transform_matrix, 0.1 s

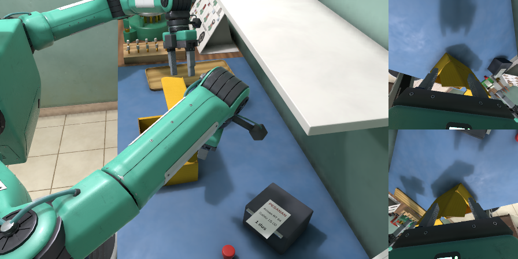R 593 -261 201, 0 42 -91, -49 -79 -36, 75. L 587 58 200, 0 -42 -91, 52 -78 36, 75. Base. Camera 448 -800 706, 16 74 -65, 98 -20 1
right matrix: 0.872 -0.489 -0.004 0.593 -0.442 -0.792 0.420 -0.261 -0.209 -0.365 -0.907 0.201; gripper: 0.075
left matrix: 0.857 0.515 -0.002 0.587 0.468 -0.779 -0.418 0.058 -0.217 0.357 -0.908 0.200; gripper: 0.075
base: 0.000 0.000 0.000

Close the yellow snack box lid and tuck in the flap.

right matrix: 0.807 -0.591 -0.001 0.576 -0.536 -0.733 0.419 -0.224 -0.248 -0.337 -0.908 0.200
left matrix: 0.798 0.603 0.000 0.576 0.549 -0.727 -0.413 0.020 -0.249 0.329 -0.911 0.199
